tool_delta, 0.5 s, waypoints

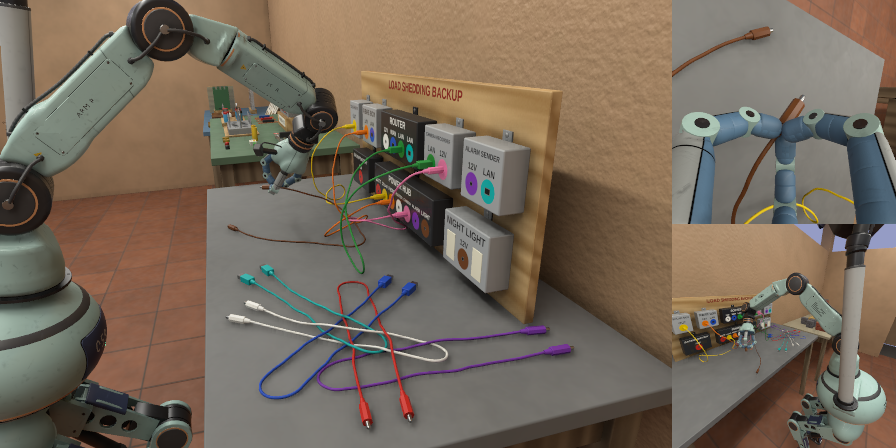R -172 316 1113, -53 77 37, 12 -36 92, 3, tips 0 -11 132, 6 3 130, -8 6 133. Base. Camera 424, -1 35 93, 100 4 0

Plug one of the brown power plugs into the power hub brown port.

R503468448465487546498t500506497i496498498m508494494 B500500500
